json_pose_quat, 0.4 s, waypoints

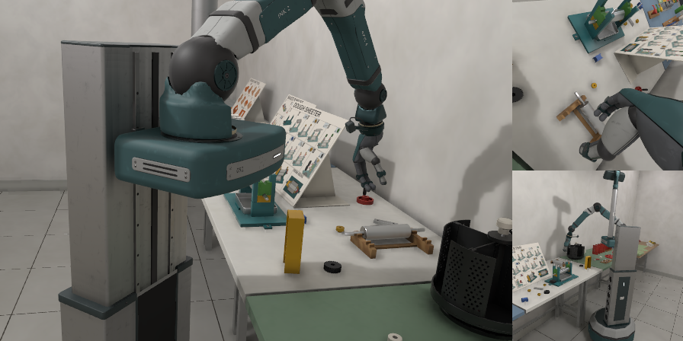R 241 547 1044, 54 -15 -83, -59 63 -50, 55, tips 15 12 124, 21 81 125, 4 82 125. Base. Camera 519 -678 1389, -44 86 -26, 88 47 6
{"arm": {"position": [0.241, 0.547, 1.044], "rotation": [0.225, -0.388, 0.874, -0.187], "gripper": 0.055, "thumb": [0.015, 0.012, 0.124], "index": [0.021, 0.081, 0.125], "middle": [0.004, 0.082, 0.125]}, "base": [0.000, 0.000, 0.000]}

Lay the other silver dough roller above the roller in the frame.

{"arm": {"position": [0.263, 0.638, 0.916], "rotation": [0.229, -0.394, 0.871, -0.182], "gripper": 0.054, "index": [0.021, 0.082, 0.125]}}
